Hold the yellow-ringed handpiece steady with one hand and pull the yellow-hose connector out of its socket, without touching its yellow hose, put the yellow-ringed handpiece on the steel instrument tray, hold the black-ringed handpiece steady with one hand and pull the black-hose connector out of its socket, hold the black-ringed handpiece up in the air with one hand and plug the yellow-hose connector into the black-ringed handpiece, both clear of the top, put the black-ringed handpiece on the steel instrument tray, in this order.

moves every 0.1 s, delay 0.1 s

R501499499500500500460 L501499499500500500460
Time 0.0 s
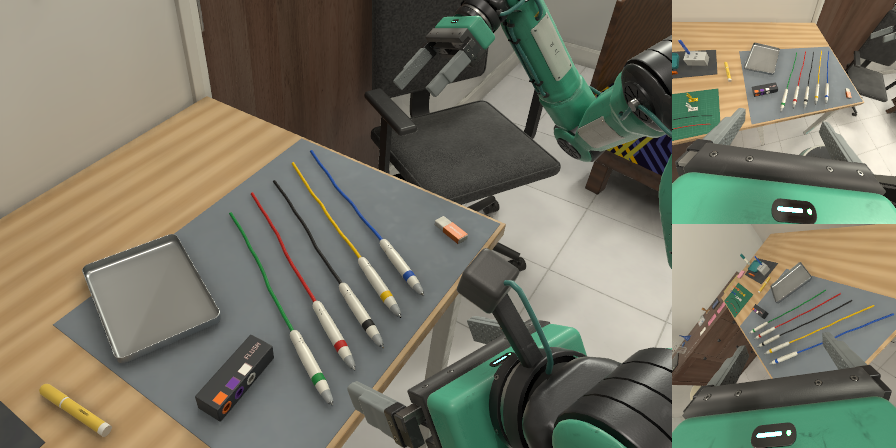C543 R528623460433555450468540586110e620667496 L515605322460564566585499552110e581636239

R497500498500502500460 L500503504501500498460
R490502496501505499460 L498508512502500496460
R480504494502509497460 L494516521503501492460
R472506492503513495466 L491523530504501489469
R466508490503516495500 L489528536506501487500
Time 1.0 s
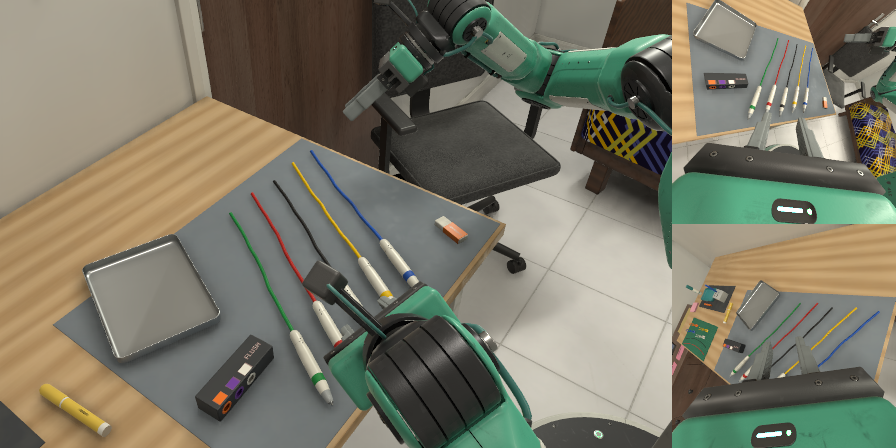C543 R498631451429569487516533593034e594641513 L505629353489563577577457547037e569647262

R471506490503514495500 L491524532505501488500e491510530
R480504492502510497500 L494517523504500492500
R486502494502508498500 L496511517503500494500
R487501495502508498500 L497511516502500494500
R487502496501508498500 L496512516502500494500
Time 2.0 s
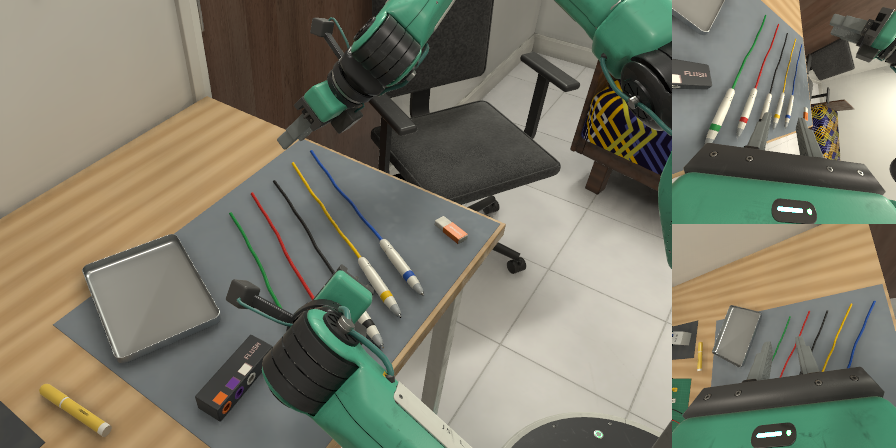C543 R478638444440577520555522581034e562566506 L496648378512553584558428537037e563652286

R502512479503515494500e457468454 L492520528504500490500
R514514473503516494500e459473451 L494515520503500492500
R526513471503516494500e464481454 L498507511502500496500
R537513470503515495500 L501502504501500499500
R543513470502513496500
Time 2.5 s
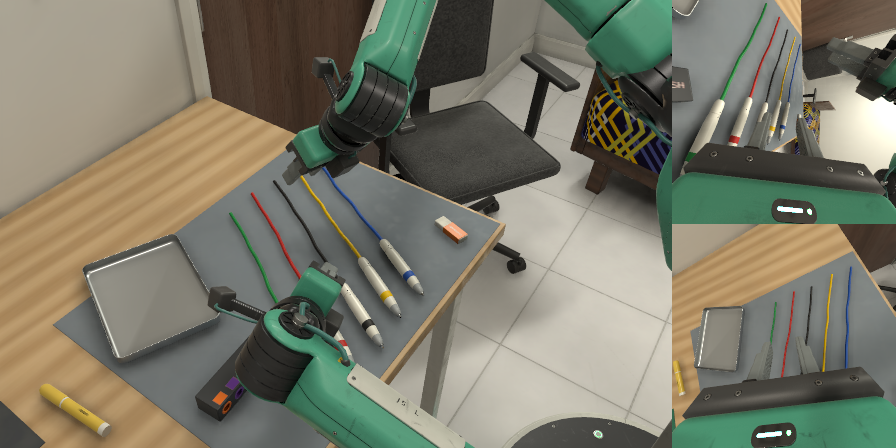C543 R487646430458581540578510562034e541552481 L493655388519546587549419533037e562652296

R545513471502512496500
R544516474502511495500e475506465
R542521476502511495500e473519471
R535528483501509496500e475522473
R523537493501506497500e478524478
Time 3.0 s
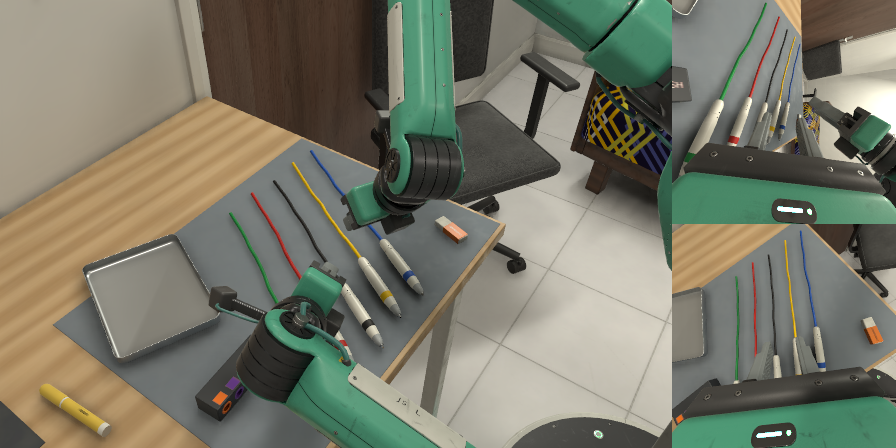C543 R510657416473582551589502545034e527556462 L493655388518546587549419533037e562652296

R512537501501504498500
R504528505
R500516504
hold
hold
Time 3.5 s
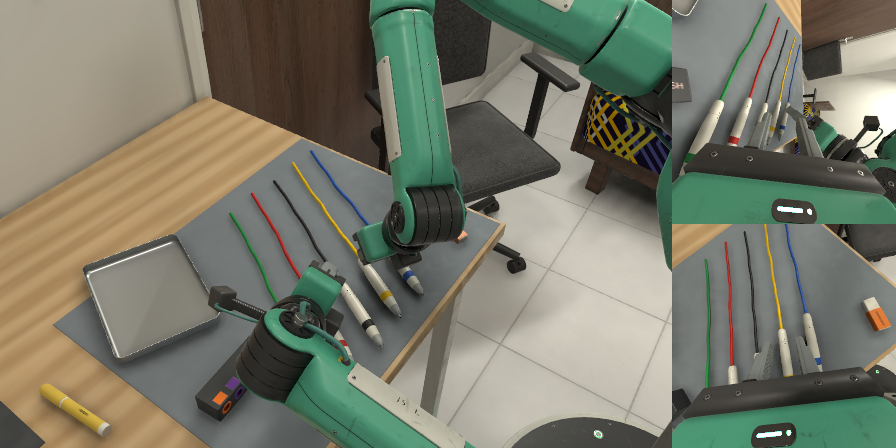C543 R512670418476582553591500541034e522564458 L493655388518546587549419533037e562652296

hold
hold
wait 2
R502498499 L502498499
L502497499
hold
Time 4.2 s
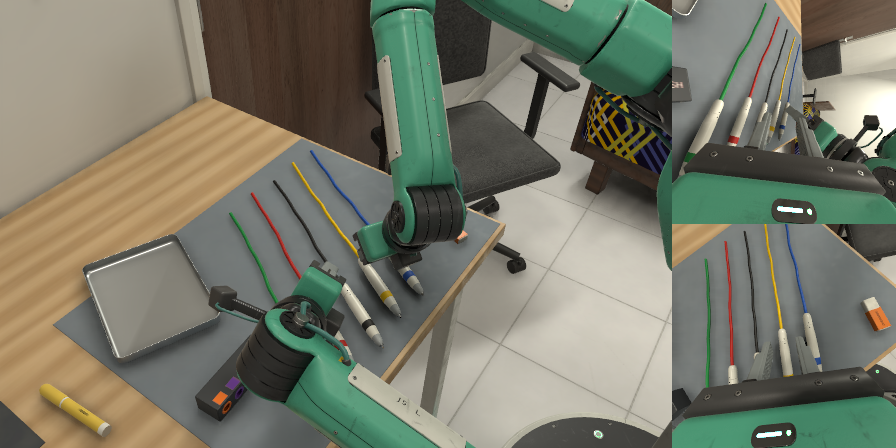C543 R512670417476582552591500541034e522564458 L493654388518546587549419533037e562652296

hold
hold
R498507505
R494515510499501501500
R492521511
R493523511
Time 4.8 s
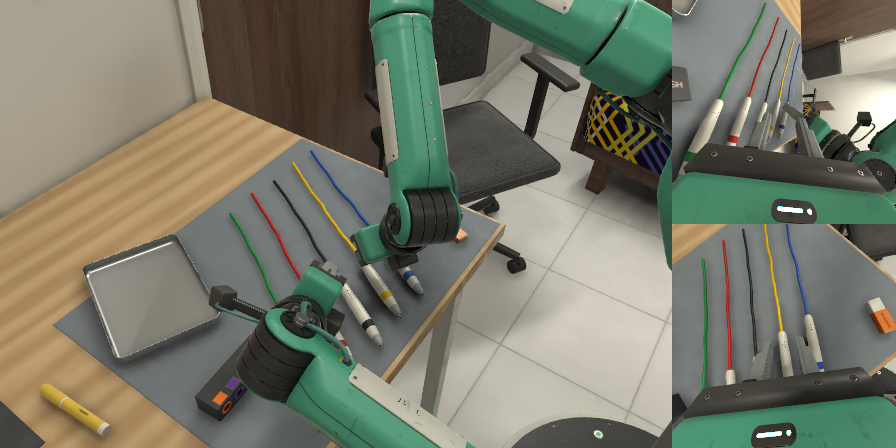C543 R510675420476582552591501541034e521568460 L493654388518546587549419533037e562652296

R496518508
R498511504e496502492 L502499499
R501505501
hold
hold
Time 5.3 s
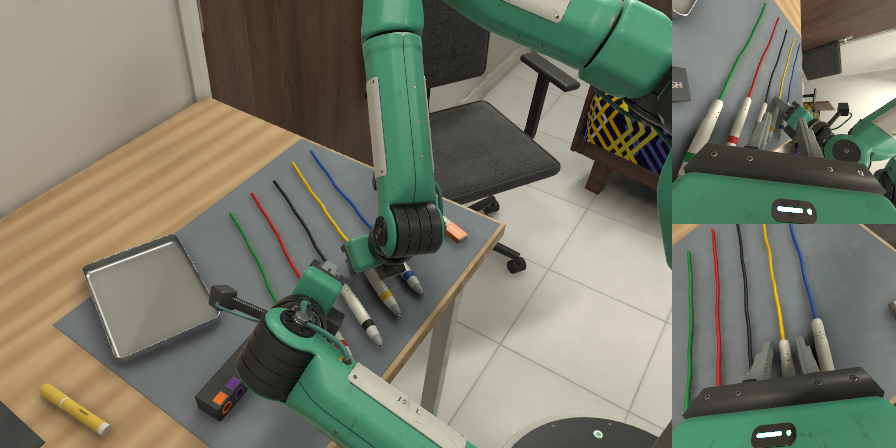C543 R508682424476582552591501541034e520570459 L493654388518546587549419533037e562652296

hold
R501499500500500500466
hold
hold
hold
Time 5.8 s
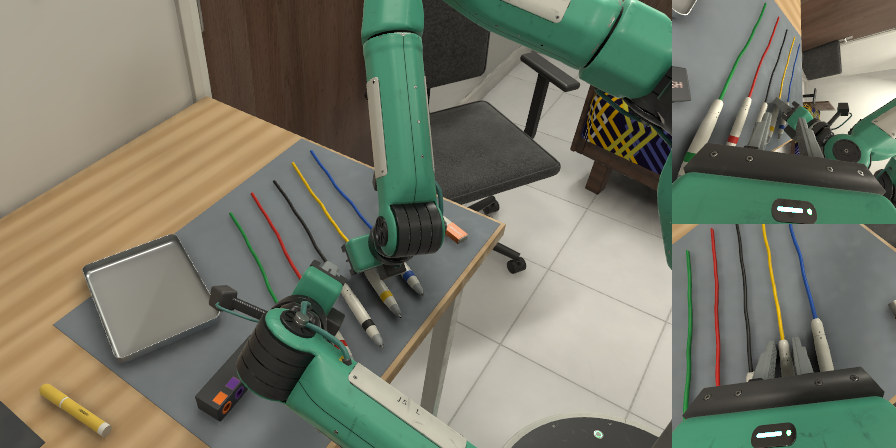C543 R508682424476582552591501541015e520570459 L493654388518546587549419533037e562652296

hold
hold
R501494499
R501485499
R498474499499499502500
R492465497497498506500
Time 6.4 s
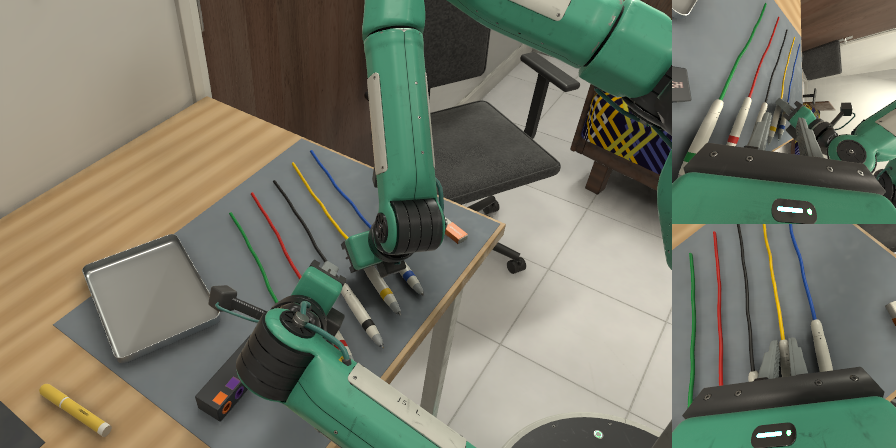C543 R508680424476582552591501541014e521568460 L493654388518546587549419533037e562652296

R486468496495497510500
R481479494493496512500
R478486493492496514500
R477488493492496515500
R477489493492495515500e506506516
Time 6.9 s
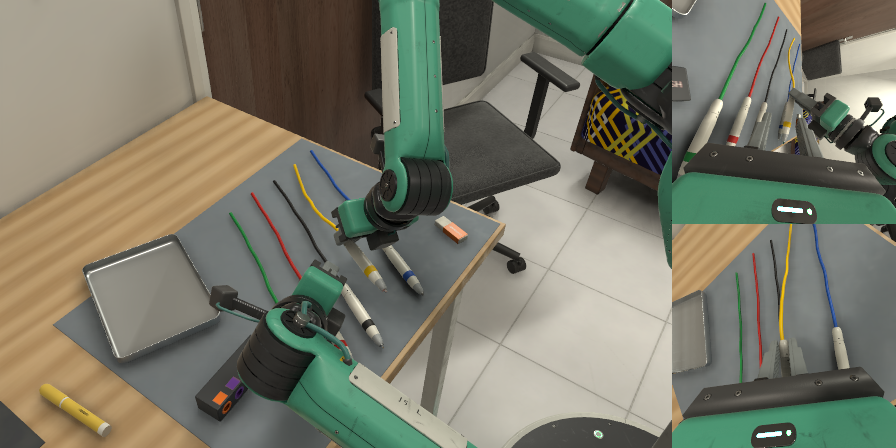C543 R498666421455580540586525545014e528561470 L493655388518546587549419533037e562652296

R478488493492495515500e506516521
R479488493492495514500e507524527 L501499504
R480489494492496513500e507527526 L500500511
R484490496494497512500e505523519 L500501516
R489492497496497509500e504516513 L500501515500499500500
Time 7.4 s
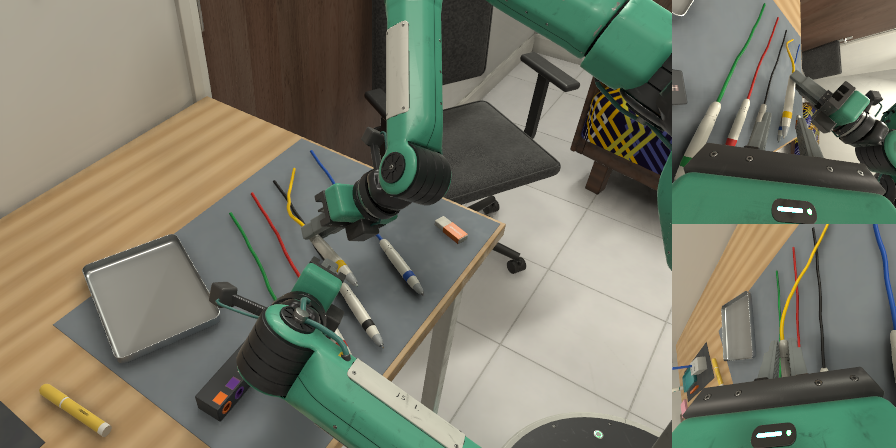C543 R485660418433570524572553546014e532571482 L493655391518546587549419533037e561651299

R494495497497498505500e503510508 L500500510
L501499504
hold
hold
hold
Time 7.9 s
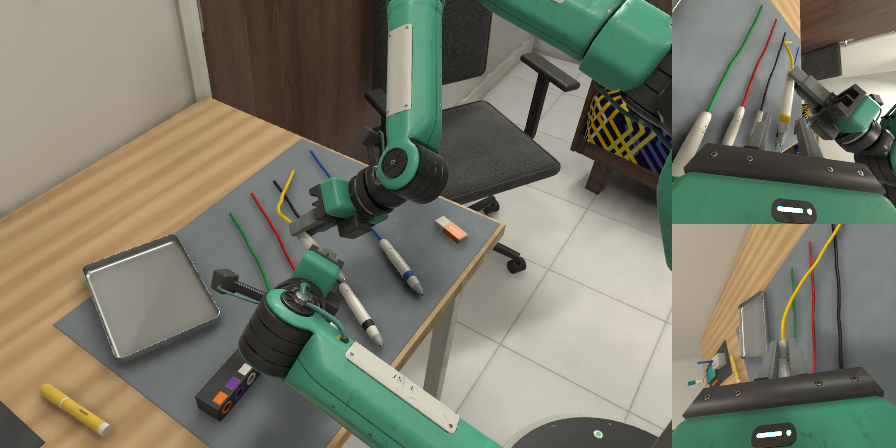C543 R483659417428566520567559545014e533574485 L492655395518546587548419533037e561651301

L505503506500501500500
L508506513
L507507515
L505506513
L503503507501500500500
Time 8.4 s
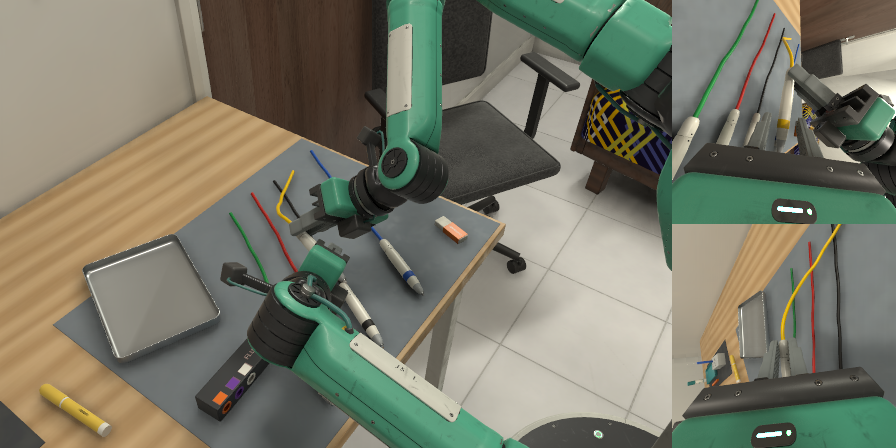C543 R483659417428567520567559545014e533574485 L495658401519546587549419533037e561652304

hold
L502499499
hold
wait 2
L501499499500500500463
hold
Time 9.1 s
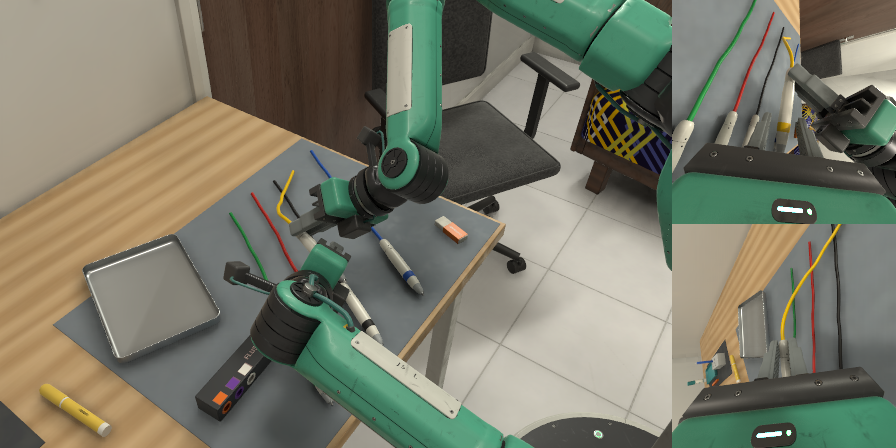C543 R483659417428567520567559545014e533574484 L495659402519546587548419532031e562653305

hold
hold
R499498502
R495498508
R492499514
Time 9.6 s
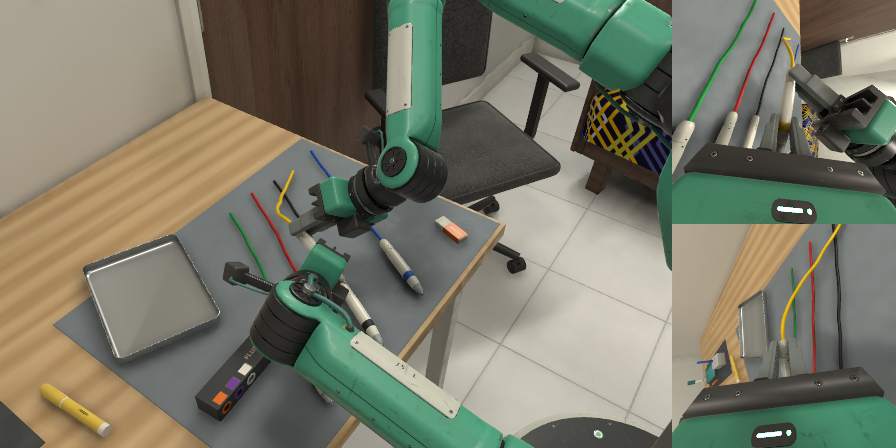C543 R482659418428567519567558546014e534574486 L494659403518545587548419532017e562653306

R489499519
R496501514503501498500 L501499492
R511504504505502493500 L497498486
R523506497507504489500 L494498481
R529508494508505486500 L494499480
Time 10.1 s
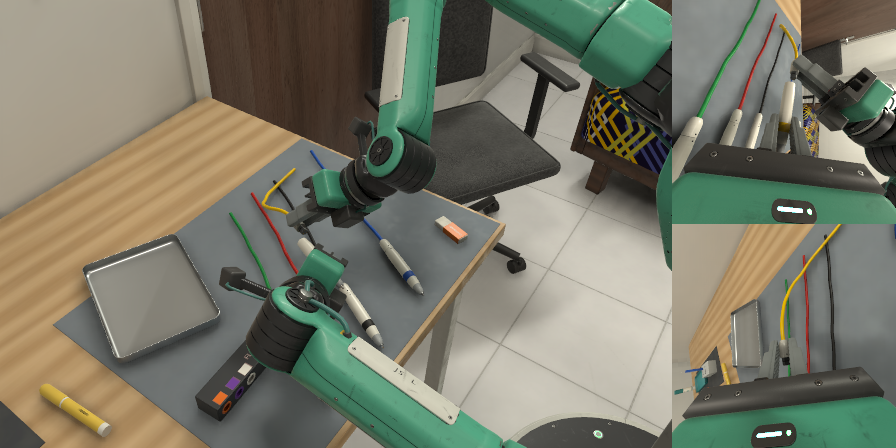C543 R484661423436572526574549547014e535573486 L493659397519546587548419532017e561652303

R532509494508505485500 L497499486
R533509495508505485500 L500499494
R533509495509505485500
R533509495509505484500
R532512494508504485500
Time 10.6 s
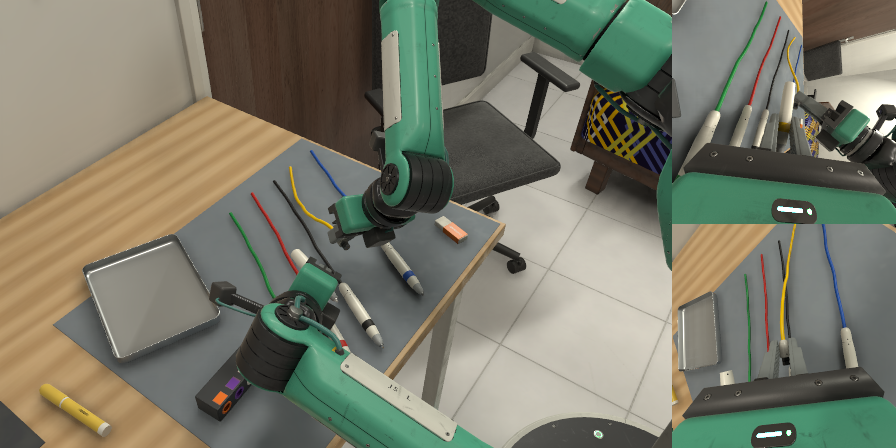C543 R502666421462581544588518544014e527569473 L492659394519546587548419532017e561652301

R530518494508504486500
R523525496506504489500e483504467
R511530498e486497464
R503526499e490494468
R502516499500500500500e493496477
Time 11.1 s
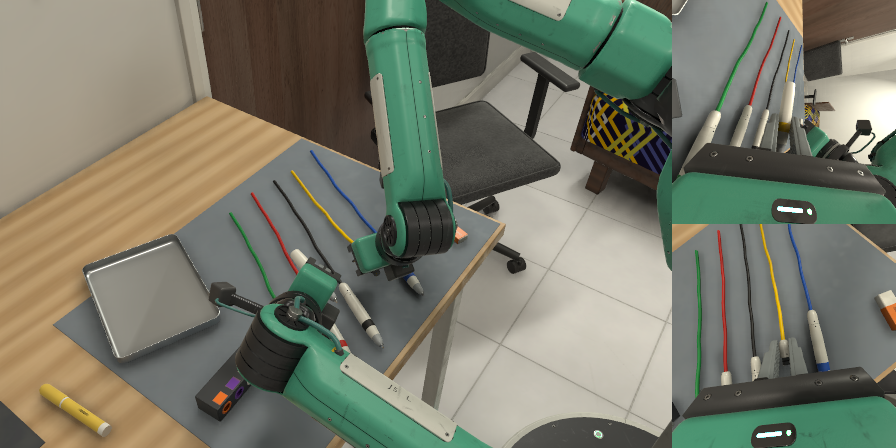C543 R511680419477582552591500541014e519569455 L492659394519546587548419532017e561652301

R501508499e496498487 L502498500
Re499500495
hold
hold
hold
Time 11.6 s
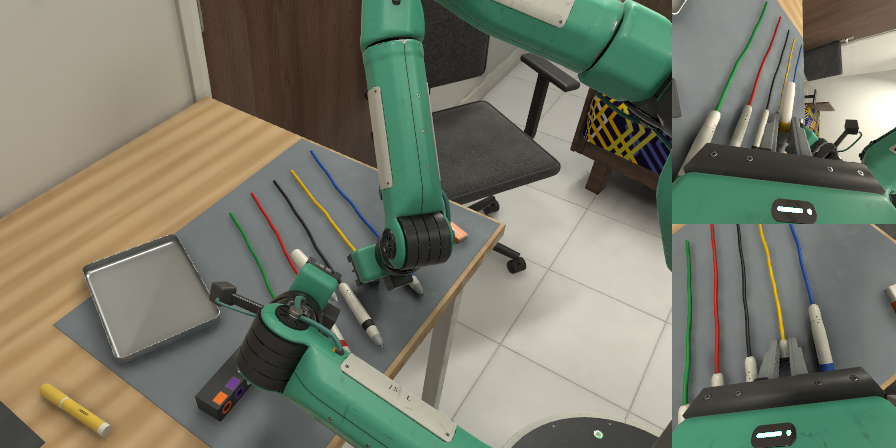C543 R510682419477582552591500541014e518568452 L492659394519546587548419532017e561652301

hold
R502499500500500500519
hold
hold
hold
R501497499
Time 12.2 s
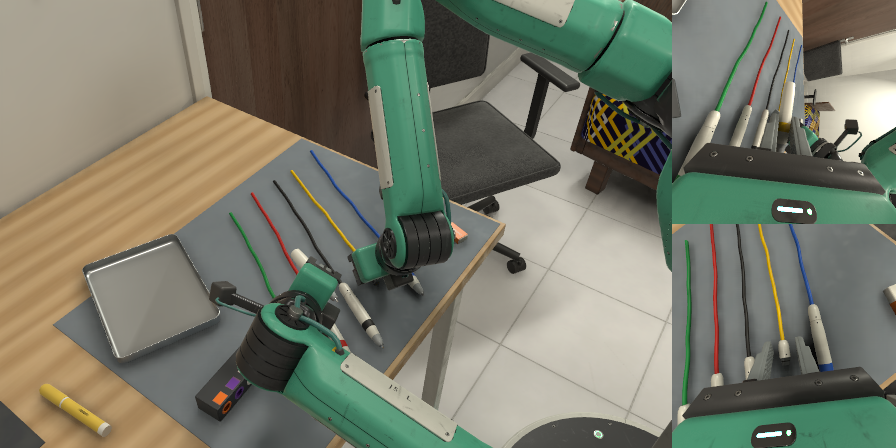C543 R511683419477582552591500541033e518568452 L492659394519546587548419532017e561652301

R501490499e502500508
R501480500e506499518
R500469506e512490525
R498462514
R496465523
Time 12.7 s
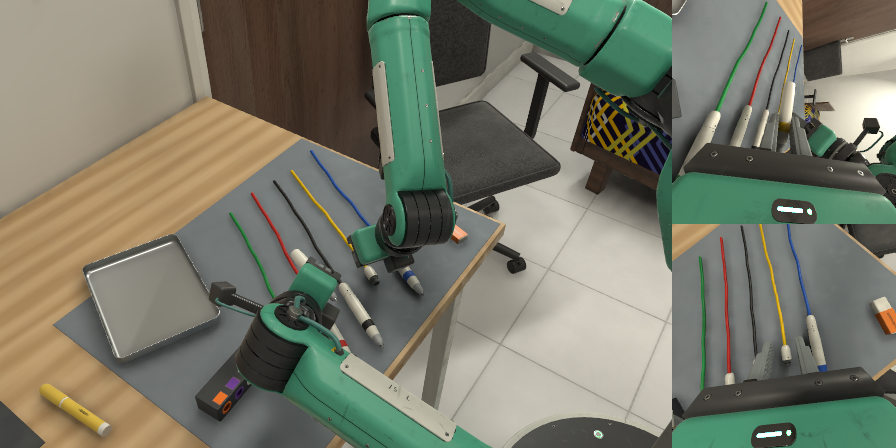C543 R510670422477582552591500541033e524563463 L492659394519546587548419532017e561652301

R494473530
R495483526
R496489517
R498494507
R500497501
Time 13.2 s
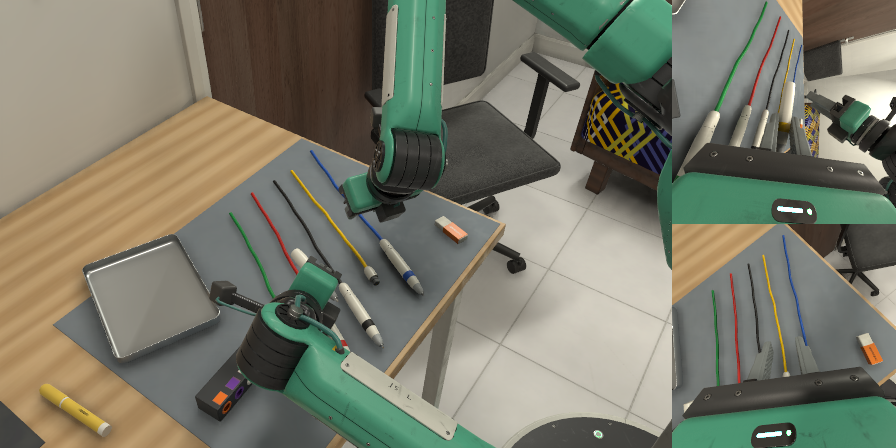C543 R507661433477583551591500541033e534559477 L492659394519546587548419532017e561652301

hold
R502499500
hold
hold
hold
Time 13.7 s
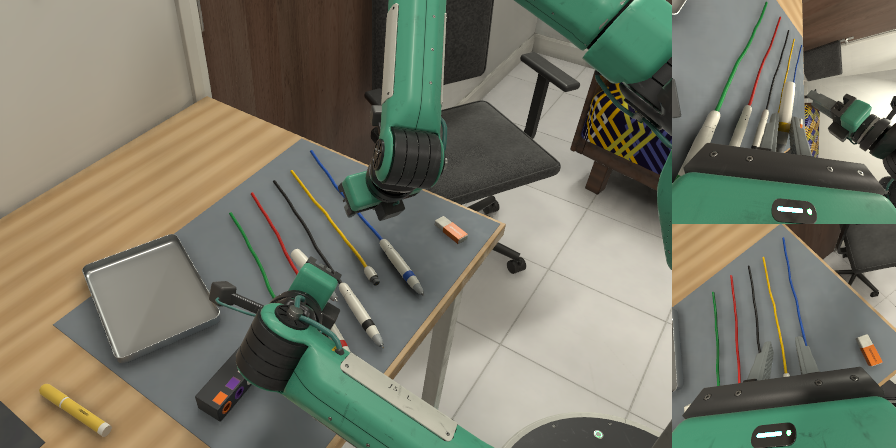C543 R507661433477582552591500541033e534559477 L492659394519546587548419532017e561652301

R501498501
R499496504501500501500
R498494508501501502500
R498493511500502503500
R497491514500503503500
R496490518501504503500e511496511
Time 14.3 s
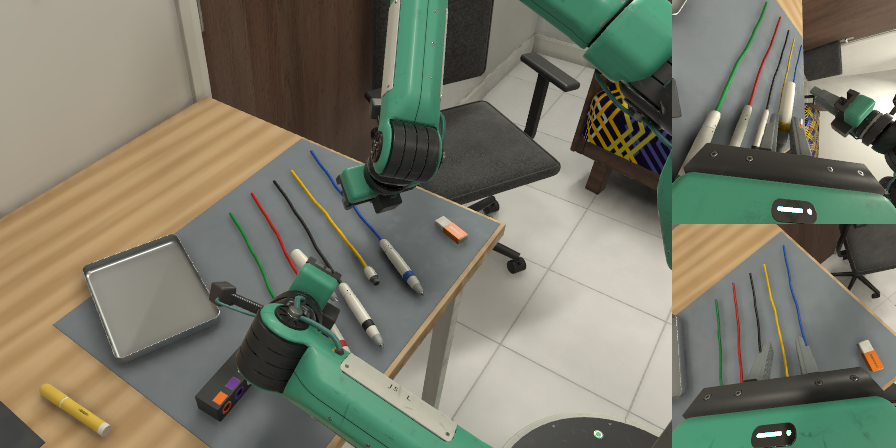C543 R506659438475581553592503539033e538559482 L492659394519546587548419532017e561652301

R496489520501504504500e513495512
R497488522501504505500e515498514
R498487525501505505500e518499518
R498487527501505505500e519500519
R499488527501505505500e520501519
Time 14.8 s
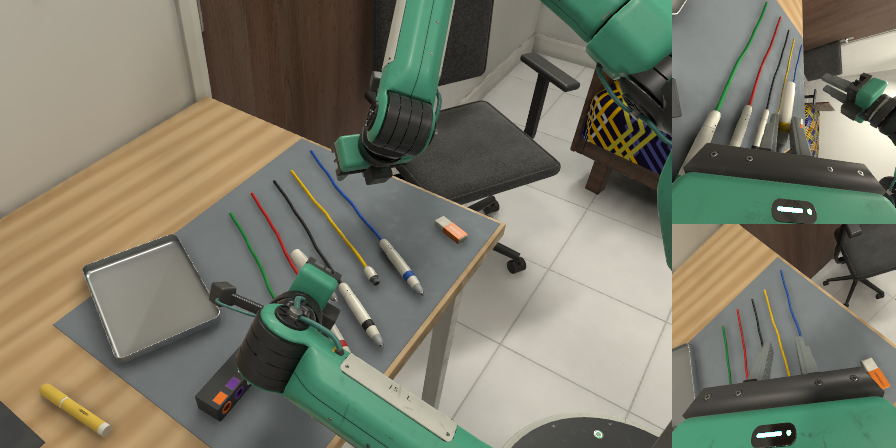C543 R504653450474579556595510531033e548557492 L492659394519546587548419532017e561652301

R501490528500506505500e521505519
R502491528500506505500e523507522
R503492527499506505500e523509521
R505495525499506504500
R506498523499505504500
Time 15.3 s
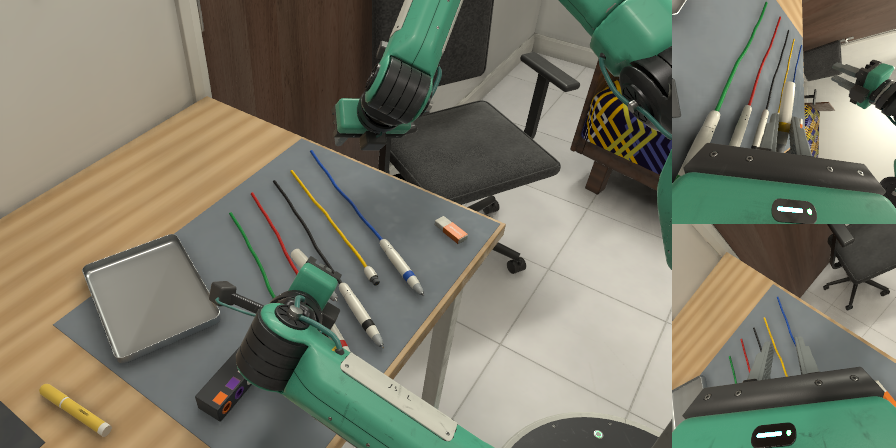C543 R504649466473577558596518520033e562562505 L492659394519546587548419532017e561652301

R506501520498505504500
R506503516497504504500e520524518
R506505512497504504500e518529518
R505508507496503503500e515533516
R504510502496502503500e512533513
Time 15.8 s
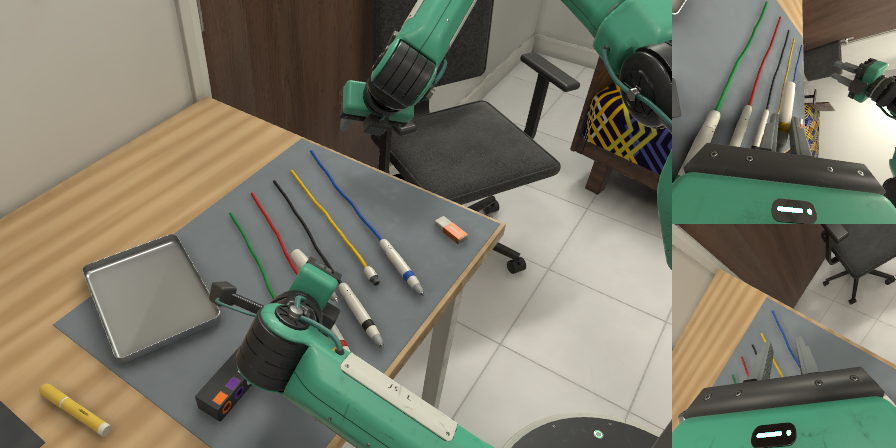C543 R507652475472579555596526511033e574576515 L492659394519546587548419532017e561652301

R502512497496500503500e508537510
R500512491495499503500e505539508
R499512486495498503500e501542504
R497512480495497503500
R494510476495496503500
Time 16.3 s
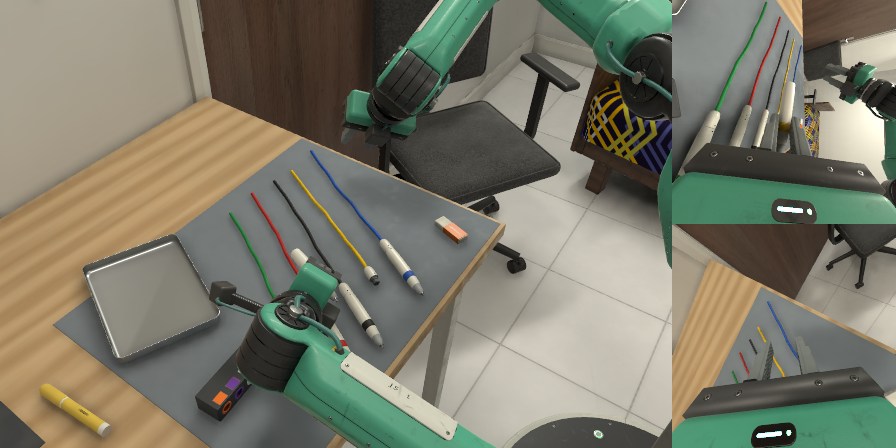C543 R506659470467582547594532510033e576596519 L492659394519546587548419532017e561652301

R492508472496496503500e488539496
R491506469496495504500e484535491
R489503464496493504500e481531489
R490501463497492504500e479528486
R490497463498492505500e478523485
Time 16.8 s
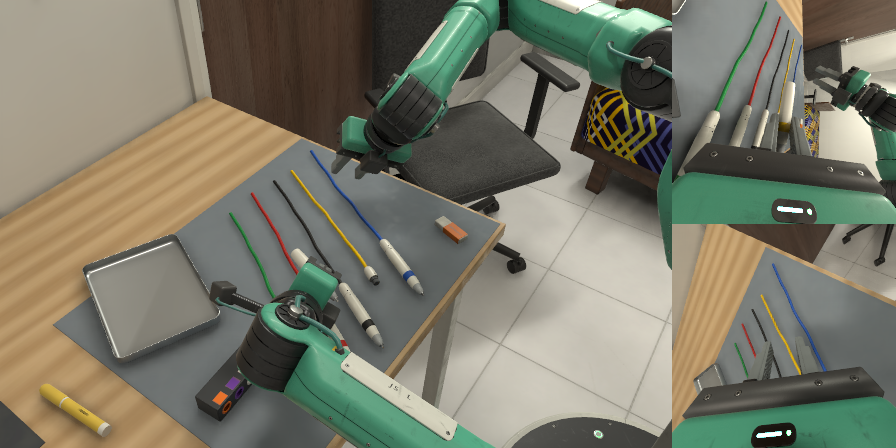C543 R500663454458583536591539517033e567613514 L492659394519546587548419532017e561652301

R490495463498492505500e477519484
R490492463498492505500e476515482
R491490463499492505500e475512481
R492489465500492505500e476509481
R493488466500492505500e477505482
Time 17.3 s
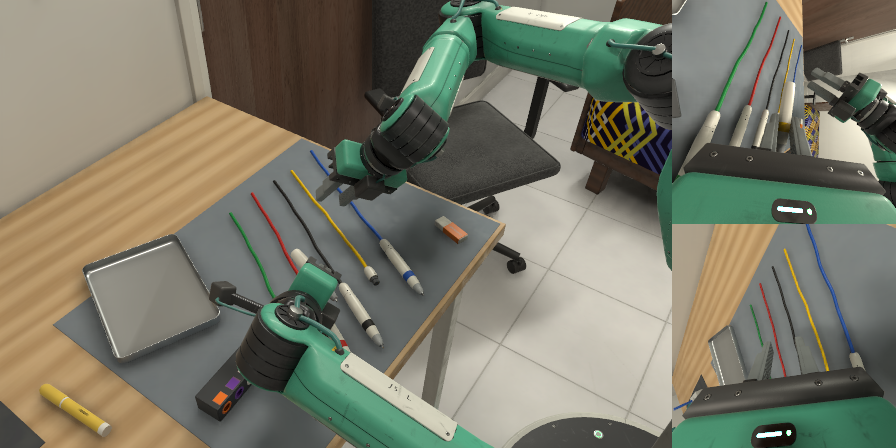C543 R494660433445579527583547529033e554621505 L492659394519546587548419532017e561652301

R494487469500493505500e479503483
R495487472500493505500e482503484
R496487474501494505500e482501485
R497488476501495505500e483498486
R498488479501495505500e486497488
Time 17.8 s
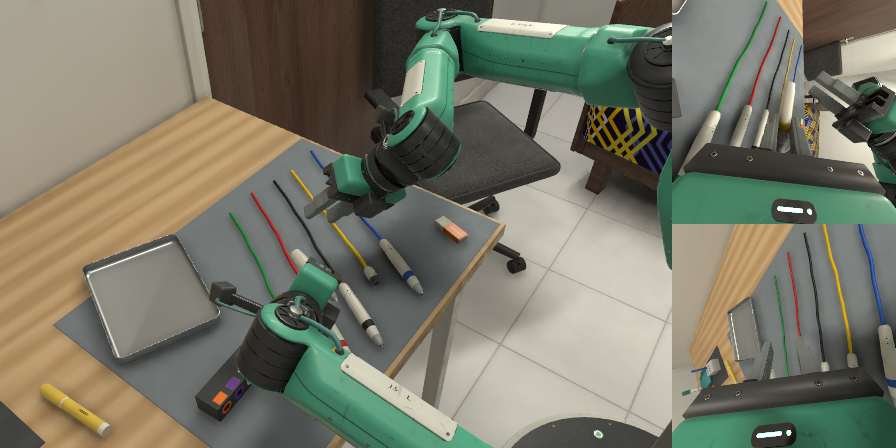C543 R490653417435573520574554540033e543622496 L492659394519546587548419532017e561652301

R499490483501496504500e489498490
R499491486500497503500e491498492
R500493489500497502500e493497493
R501495493501498501500
R501496496
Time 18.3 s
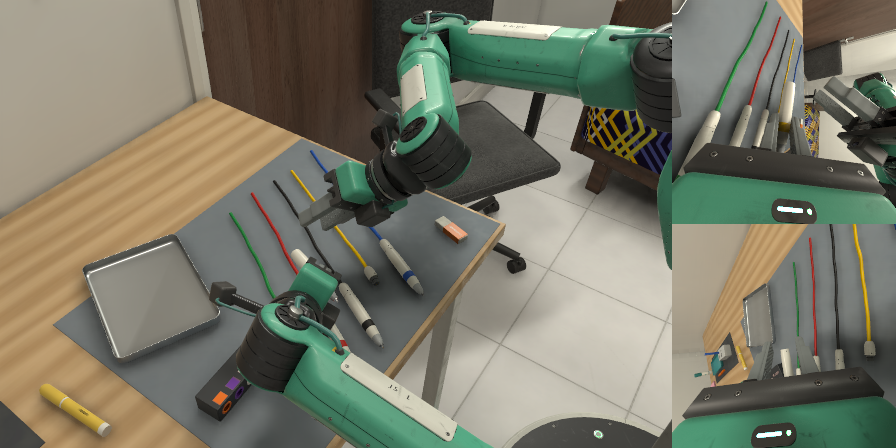C543 R489649410430569517568558545033e539621492 L492659394519546587548419532017e561652301

R501498498
R501499499
hold
hold
R499505494500499501500
R496512489
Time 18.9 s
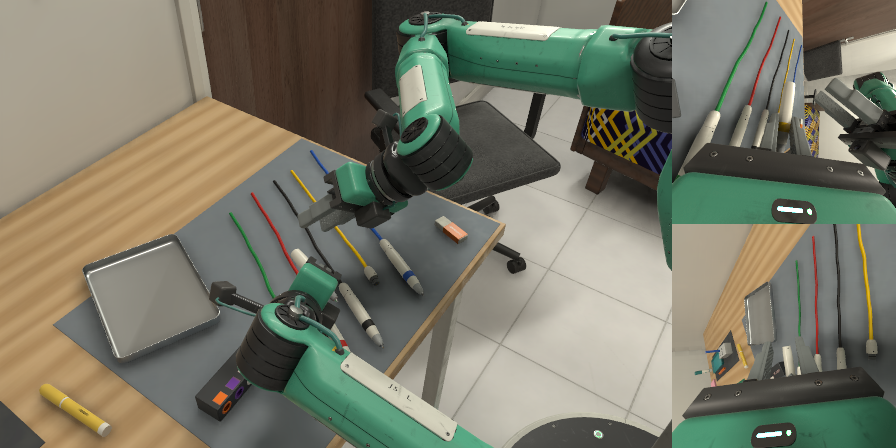C543 R488650408429569516567558546033e538621491 L492659394519546587548419532017e561652301

R493517487
R491518488
R492516491
R494512493
R497506496
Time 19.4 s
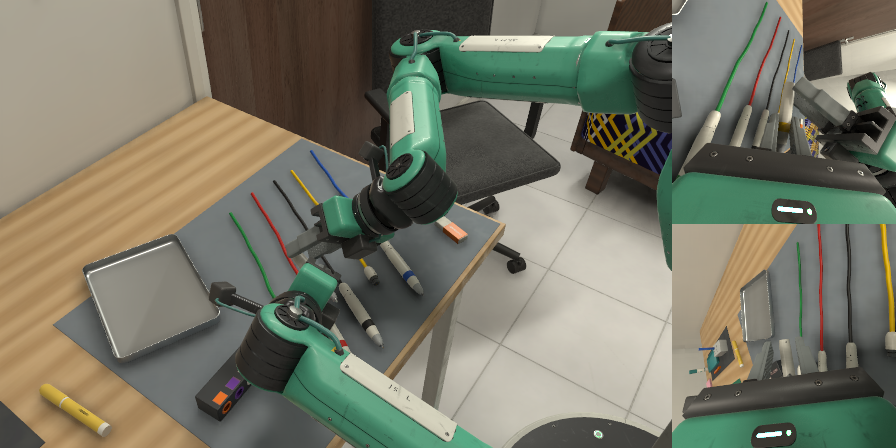C543 R483659403429569516567558546033e535627485 L492659394519546587548419532017e561652301

hold
hold
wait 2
R501499500500500500467
hold
hold
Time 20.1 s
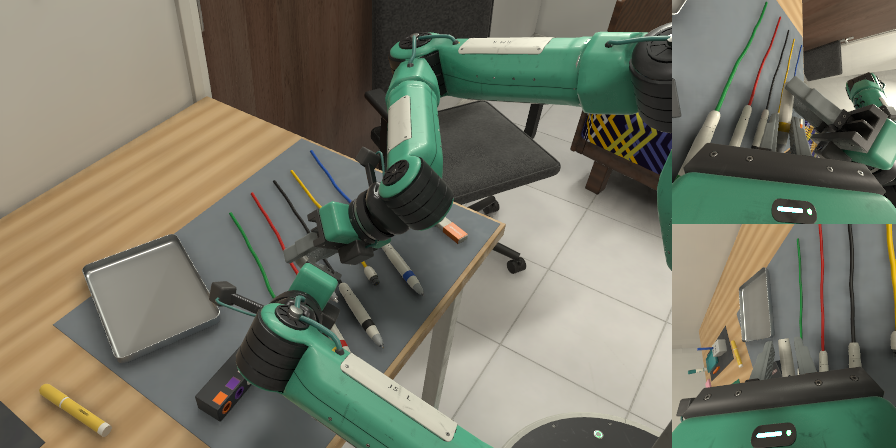C543 R483660403429569516567558546017e535627485 L492659394519546587548419532017e561652301

R502498499
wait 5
R502498498
hold
hold
hold
L501499500500500500521
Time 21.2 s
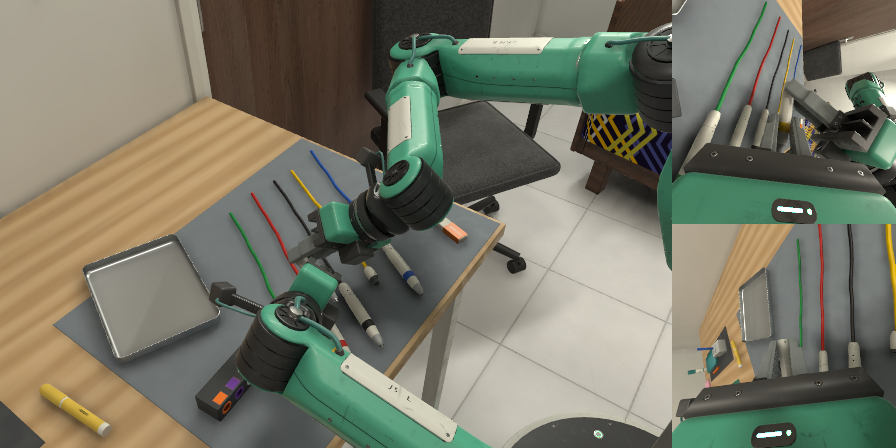C543 R483659402429569516567558546016e535627485 L492659394519546587549419532017e561652301

hold
hold
hold
L501496495
L499492486
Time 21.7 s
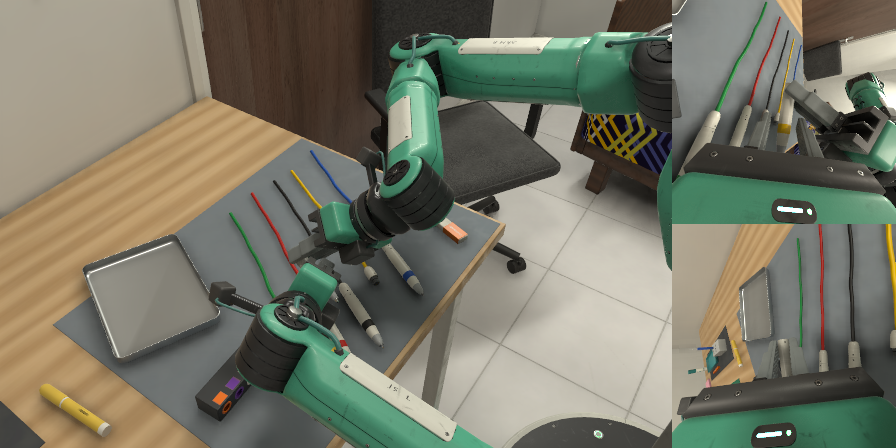C543 R483659402429569516567558546016e535627485 L492658393519546587548419532038e561652301

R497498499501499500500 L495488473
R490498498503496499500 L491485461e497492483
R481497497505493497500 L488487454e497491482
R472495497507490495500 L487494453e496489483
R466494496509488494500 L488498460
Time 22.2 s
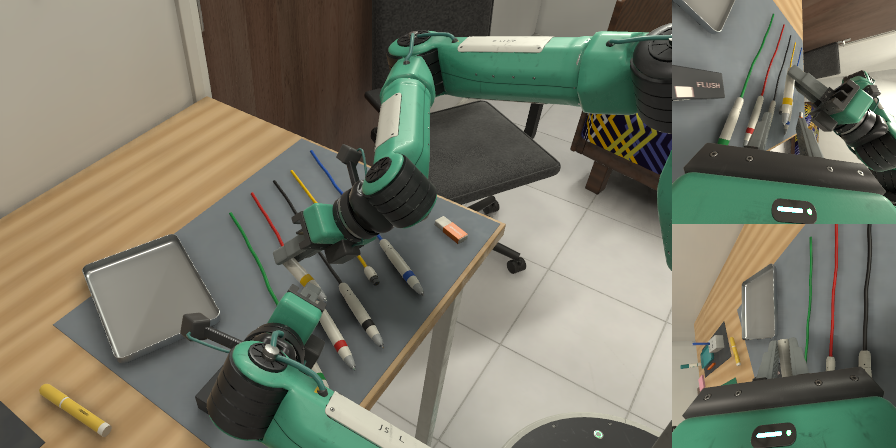C543 R475659401431571514564551557016e533625484 L486653372519546587548419532038e560648291

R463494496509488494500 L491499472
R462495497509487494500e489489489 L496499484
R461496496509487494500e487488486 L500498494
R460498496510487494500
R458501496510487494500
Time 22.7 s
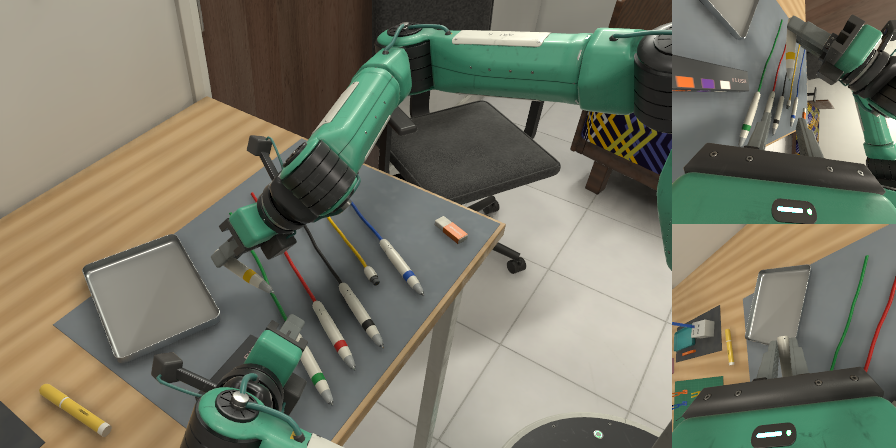C543 R452657400438577512553531579016e527619477 L483653364519546587549419532038e559646288

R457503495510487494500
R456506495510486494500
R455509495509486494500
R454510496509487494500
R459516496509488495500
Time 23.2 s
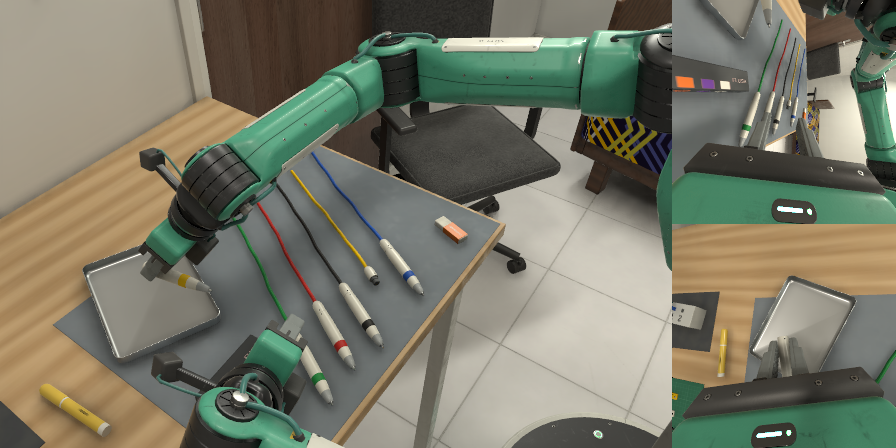C543 R426662398445583511533509594016e518617462 L482653364519546587549419532038e559646288

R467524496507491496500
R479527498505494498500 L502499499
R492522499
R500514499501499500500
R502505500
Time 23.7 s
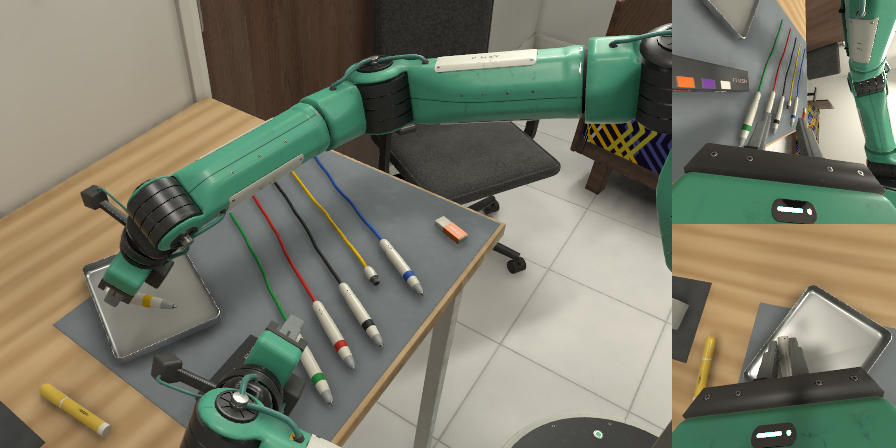C543 R415674397448585512523500597016e515620451 L483653364519546587549419532038e559646288

hold
hold
hold
R502506500
R502513500
R501515500500499499500
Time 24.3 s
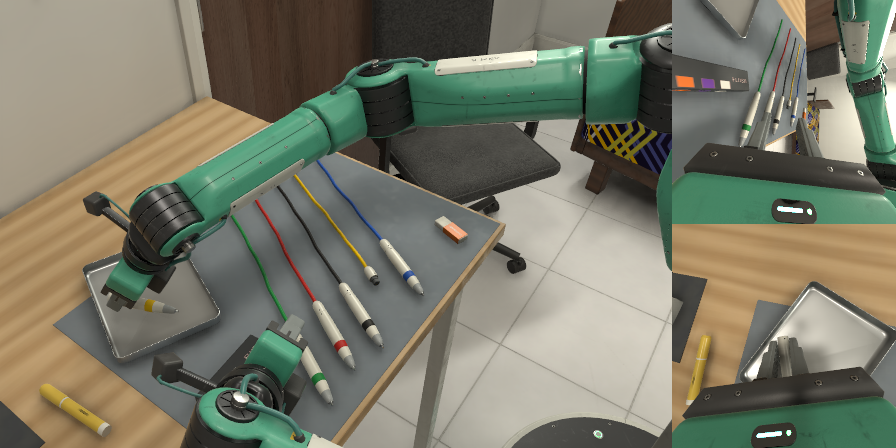C543 R416678397448585512523500597016e516622451 L483653364519546587549419532038e559646288

R501512500
R502509499
R502506499
R501502499
hold
